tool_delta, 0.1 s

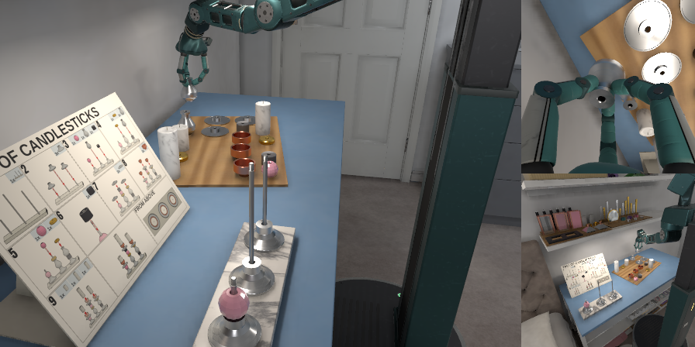R -228 373 1418, -10 99 0, 51 5 -86, 21, tips 0 -23 152, 11 7 148, -18 10 152. Base. Camera 1285, 0 45 89, 100 -1 0

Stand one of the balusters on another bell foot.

R499499479500500500485t500513495i494495497m513490493 B500500500
